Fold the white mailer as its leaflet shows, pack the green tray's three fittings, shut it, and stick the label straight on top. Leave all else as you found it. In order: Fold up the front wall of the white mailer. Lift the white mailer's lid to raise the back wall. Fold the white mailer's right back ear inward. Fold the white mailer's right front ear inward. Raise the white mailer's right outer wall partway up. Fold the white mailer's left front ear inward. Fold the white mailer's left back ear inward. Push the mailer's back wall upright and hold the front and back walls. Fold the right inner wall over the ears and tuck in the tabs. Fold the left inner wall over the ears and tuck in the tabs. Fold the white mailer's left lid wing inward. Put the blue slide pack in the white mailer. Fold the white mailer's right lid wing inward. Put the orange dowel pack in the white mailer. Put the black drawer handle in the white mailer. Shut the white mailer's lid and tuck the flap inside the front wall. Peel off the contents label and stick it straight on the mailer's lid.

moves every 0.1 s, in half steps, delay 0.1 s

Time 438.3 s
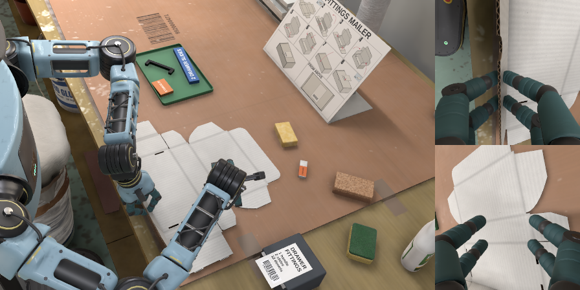C548 R529742427511580559521556420044t518469630i519530630m481530630r481469631e475715337 L474752419524596513584472547000t519500628i519487629m481487629r481499629e451692488

R585510477545516504500t500497501i500504501m500503501r500497501 L509434522500512500500
R572536481544516505500r500490502 L506434535500512500500
R544564491544516505500 L501440546502512501500
R521580498541514506500 L500446553502512501500
R504576501534512505500 L497452558500512500500
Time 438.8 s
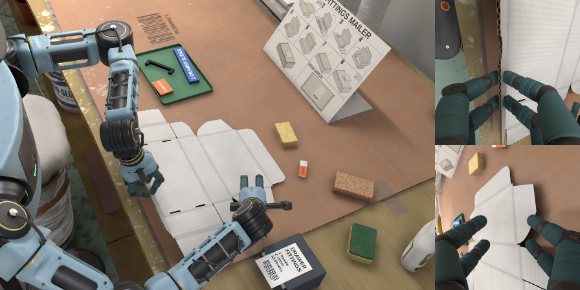C548 R543748424515560578510578438050t518467631i519533631m481532631r481467631e472721338 L476740425525596511588473540000t519500628i519487629m481487629r481499629e449686494

R499556502525508504500e478536506 L496456555501512498500
R496532502 L497464548501510498500
R497514518 L496474535
R502504547
R508498579
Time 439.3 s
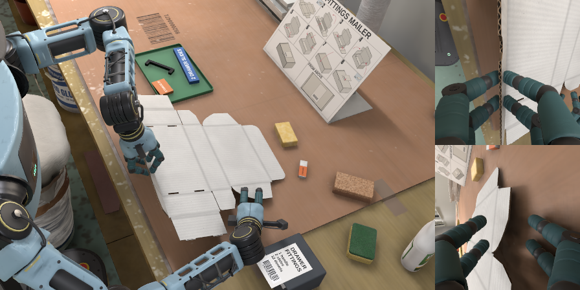C548 R543757427517549585506586449050t518467631i519533631m481533631r481467631e468729340 L476732435526596509590472533000t519500628i519487629m481487629r481499629e444682505

R512498597
R509498587t500502499i500496499m500496499r500504499 L499516502
R503502555t500510498i500485497m500485497r500515497 L499550502
R499504522501500498500t500505500i500495500m500495500r500505500 L497582500
R499508502t500504501i500502501m500497501r500503501 L496602499
